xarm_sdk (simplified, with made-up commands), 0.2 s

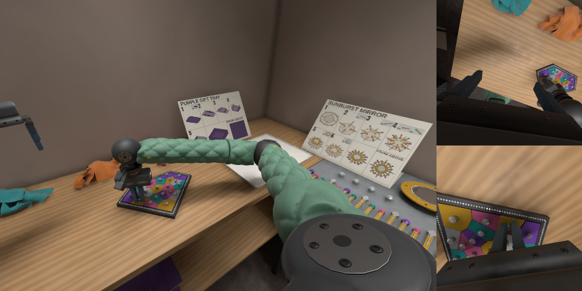R 690 -254 29, 0 1 -100, 59 81 1, 11. L 788 -10 295, 0 0 -100, 0 -100 0, 110. Base. Camera 125 -70 550, 59 -64 -49, -74 -68 1
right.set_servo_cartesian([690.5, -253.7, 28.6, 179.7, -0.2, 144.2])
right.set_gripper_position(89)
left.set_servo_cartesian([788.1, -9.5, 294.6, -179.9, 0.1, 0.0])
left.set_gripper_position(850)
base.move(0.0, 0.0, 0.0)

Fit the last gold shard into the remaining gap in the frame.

right.set_servo_cartesian([691.1, -253.5, 28.7, 179.7, -0.2, 144.2])
right.set_gripper_position(166)
left.set_servo_cartesian([788.0, -9.6, 294.6, -179.8, 0.1, 0.0])
